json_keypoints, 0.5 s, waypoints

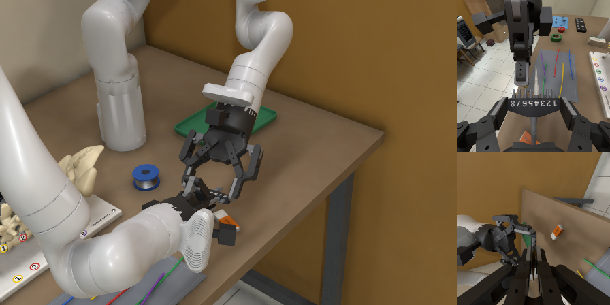R 446 113 938, -16 90 -40, 7 -39 -92, 6. L 417 167 928, 14 -79 -59, -99 -17 -1, 79. Camera 965 -546 1640, -47 66 -58, 83 56 -3
{"right": {"points": [465.2, 4.6, 986.1, 445.1, 117.9, 949.6, 446.9, 107.8, 926.2]}, "left": {"points": [400.0, 262.2, 998.4, 368.4, 158.4, 927.3, 465.6, 175.3, 927.8]}}

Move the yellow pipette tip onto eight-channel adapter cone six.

{"right": {"points": [462.7, 19.3, 979.9, 442.9, 131.6, 941.0, 444.4, 123.7, 922.6]}, "left": {"points": [400.0, 262.4, 998.5, 373.3, 159.4, 927.5, 460.7, 174.6, 928.0]}}
